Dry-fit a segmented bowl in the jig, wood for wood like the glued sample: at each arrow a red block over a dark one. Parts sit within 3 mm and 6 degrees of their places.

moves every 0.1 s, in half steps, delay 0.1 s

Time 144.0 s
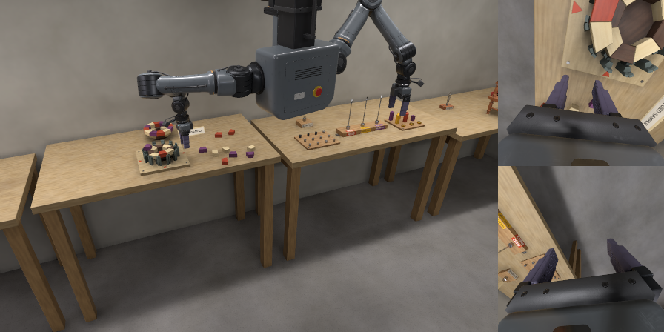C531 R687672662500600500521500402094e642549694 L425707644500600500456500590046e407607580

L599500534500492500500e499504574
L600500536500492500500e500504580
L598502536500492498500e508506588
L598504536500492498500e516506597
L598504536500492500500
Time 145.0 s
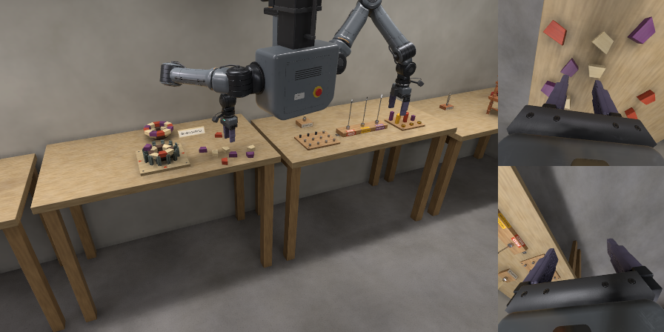C531 R687672662500600500521500402094e642549694 L477709663500600500444500583046e417611627

L593522534500492500500
L587526530500492500500
L571532525500494498500
L553536520502494498500
L530534511502494500500
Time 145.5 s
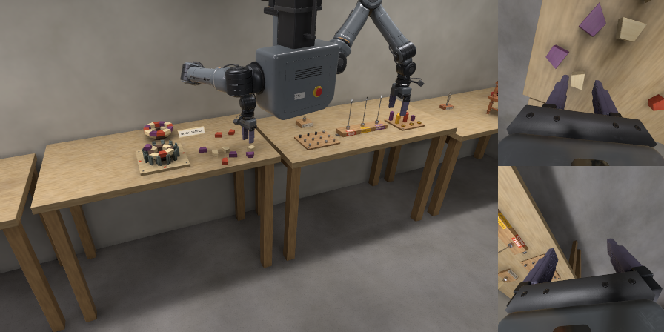C531 R687671662500600500521500402094e642549694 L500717671500600500438500578046e435617649

L512530505500496500500
L504520500
L500510500
hold
hold
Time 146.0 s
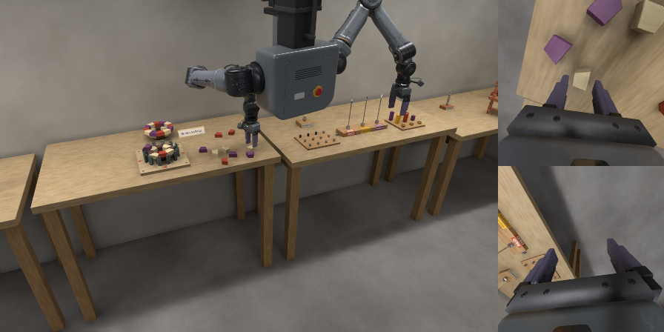C531 R687672662500600500521500402094e642549694 L503722672500600500436500577046e440622652

hold
L500512500
L500524500
L500522498
L500514500
hold
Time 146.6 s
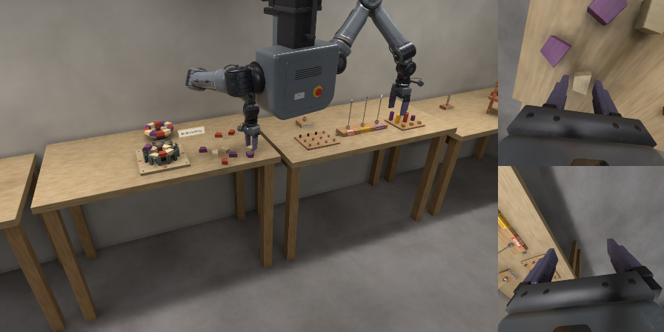C531 R687672662500600500521500402094e642549694 L503726672500600500436500577046e440625652

hold
L500500500500500500475
hold
hold
hold
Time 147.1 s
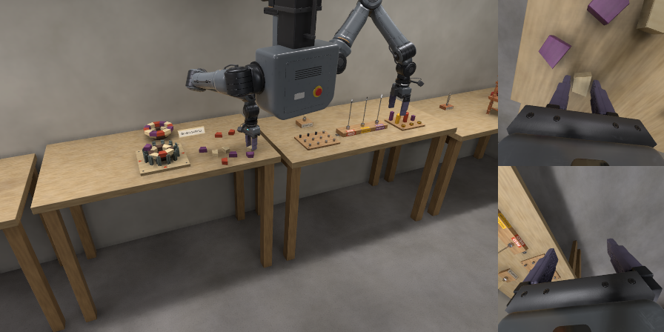C531 R687672662500600500521500402094e642549694 L503727672500600500436500577032e440625652

hold
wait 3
L500486500500500500490e500486504
L500470500e498478504
L494450500500498500500e490466500
L484434499e484450495
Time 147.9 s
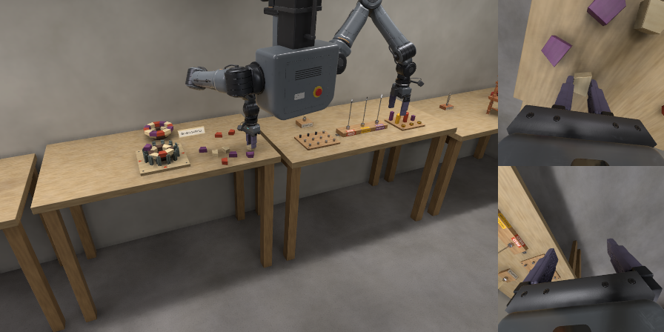C531 R687672662500600500521500402094e642549694 L503724672500600500436500577029e440623652

L462424496500496500500e471422485
L442426493500496500500e455418468
L422442493498496500500e442442445
L408462490498496500500e439462431
L402480490500496500500
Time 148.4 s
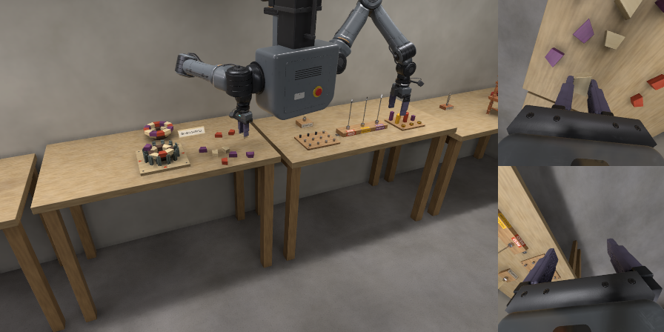C531 R687672662500600500521500402094e642549694 L488704671500600500433500574029e426603640

L398492490500496500500
L396498489500496500500
L398500490500496502500
L398500490500496502500e469488431
L396500489500496500500e473494429
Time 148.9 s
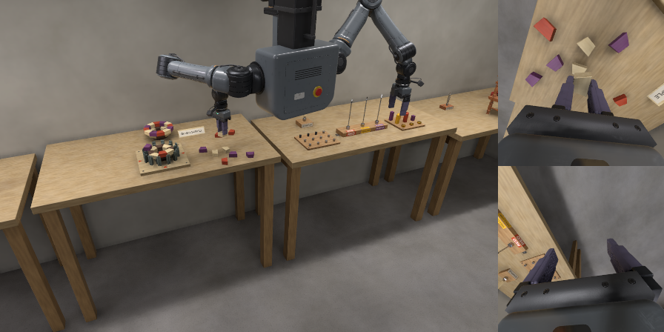C531 R687672662500600500521500402094e642549694 L459702668500600500430500572029e413601618

L396500491500496500500e475508429
L398500490500496502500e481508437
L398500490500496502500e488498449
L398500490500496500500e490494454
L396500489500496500500
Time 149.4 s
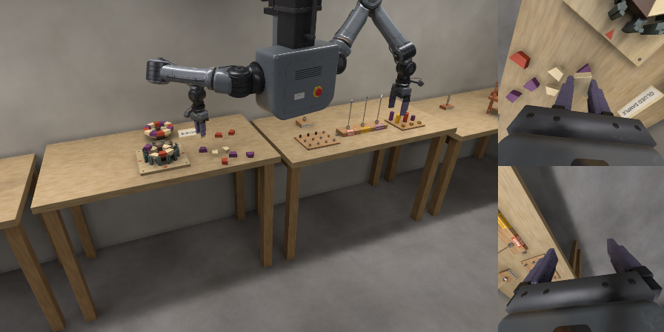C531 R687672662500600500521500402094e642549694 L431702665500600500428500569029e408601601

L396500489500496502500
L398502490500496502500
L398500490500496500500
L398500490500496500500
L398500492500496502500e500494500
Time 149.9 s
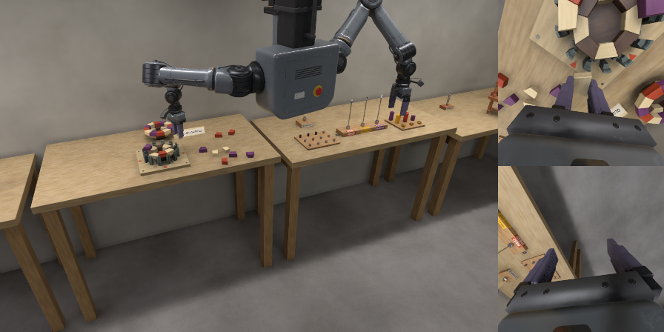C531 R687672662500600500521500402094e642549694 L405702662501600500425501567029e407602596

L400500492500496502500
L406498492500496500500
L418502492500496500500
L434506493500496502500
L456510496
